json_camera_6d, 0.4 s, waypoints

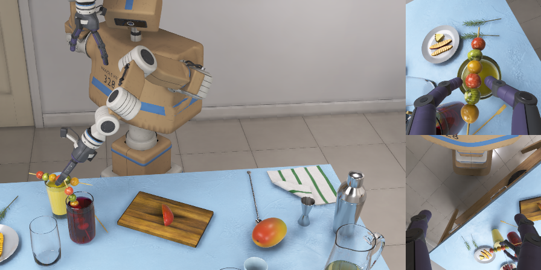R -368 -262 1886, -5 83 56, 81 36 -46, 126, tips 0 -74 146, 0 74 147. L -417 126 1721, -62 71 32, 7 -36 93, 33, tips 0 26 146, 0 -25 147. Camera 1233, 5 -83 -56
{"right": {"position": [-0.368, -0.262, 1.886], "rotation": [0.586, -0.430, 0.687, 0.809, 0.361, -0.464], "gripper": 0.126, "thumb": [0.000, -0.074, 0.146], "index": [0.000, 0.074, 0.147]}, "left": {"position": [-0.417, 0.126, 1.721], "rotation": [-0.779, -0.602, -0.178, 0.069, -0.364, 0.929], "gripper": 0.033, "thumb": [0.000, 0.026, 0.146], "index": [0.000, -0.025, 0.147]}}

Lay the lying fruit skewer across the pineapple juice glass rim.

{"right": {"position": [-0.368, -0.262, 1.886], "rotation": [0.586, -0.429, 0.687, 0.809, 0.360, -0.465], "gripper": 0.126, "thumb": [0.000, -0.074, 0.146], "index": [0.000, 0.074, 0.147]}, "left": {"position": [-0.408, 0.083, 1.709], "rotation": [-0.779, -0.602, -0.178, 0.069, -0.364, 0.929], "gripper": 0.074, "thumb": [0.000, 0.045, 0.146], "index": [0.000, -0.045, 0.147]}}
